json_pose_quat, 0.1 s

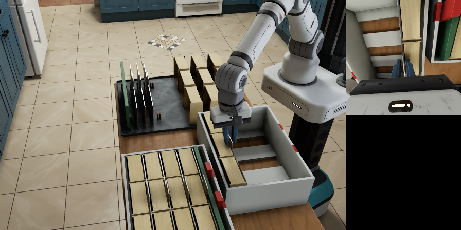R 628 235 135, -8 4 -100, 92 -37 -8, 13. Base. Camera 1212 848 876, -41 -67 -62, -85 53 0
{"arm": {"position": [0.628, 0.235, 0.135], "rotation": [0.036, -0.829, -0.558, 0.021], "gripper": 0.013}, "base": [0.000, 0.000, 0.000]}

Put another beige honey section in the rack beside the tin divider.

{"arm": {"position": [0.628, 0.231, 0.140], "rotation": [0.037, -0.828, -0.558, 0.020], "gripper": 0.024}}
